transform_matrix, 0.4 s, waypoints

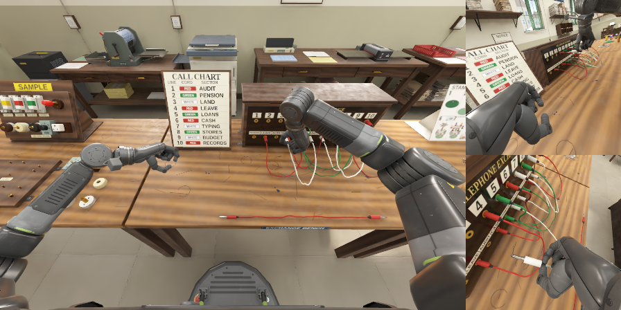R 530 -209 181, 28 33 -90, -13 -92 -37, 0, tips 17 38 106, 19 53 108, 6 45 63, -10 43 56, -22 42 51. L 455 222 154, 0 -53 -85, -77 54 -34, 7, tips 18 -31 106, 18 -63 108, 7 -43 74, -10 -40 66, -22 -39 59. Base. Head 0 46. Camera 84 1 610, 68 0 -73, 0 -100 0
right matrix: 0.950 -0.127 0.285 0.530 -0.221 -0.919 0.326 -0.209 0.220 -0.372 -0.902 0.181; gripper: 0.000; thumb: 0.017 0.038 0.106; index: 0.019 0.053 0.108; middle: 0.006 0.045 0.063; ring: -0.010 0.043 0.056; little: -0.022 0.042 0.051
left matrix: -0.641 -0.768 0.003 0.455 -0.653 0.543 -0.528 0.222 0.404 -0.341 -0.849 0.154; gripper: 0.007; thumb: 0.018 -0.031 0.106; index: 0.018 -0.063 0.108; middle: 0.007 -0.043 0.074; ring: -0.010 -0.040 0.066; little: -0.022 -0.039 0.059
base: 0.000 0.000 0.000
head: 0.001 0.800

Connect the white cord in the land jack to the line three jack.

right matrix: 0.949 -0.130 0.288 0.602 -0.224 -0.919 0.324 -0.218 0.223 -0.372 -0.901 0.172; thumb: 0.020 0.051 0.099; index: 0.022 0.041 0.099; ring: -0.010 0.043 0.057
left matrix: -0.641 -0.768 0.005 0.456 -0.653 0.542 -0.528 0.214 0.403 -0.342 -0.849 0.155; ring: -0.010 -0.041 0.066; little: -0.021 -0.039 0.059
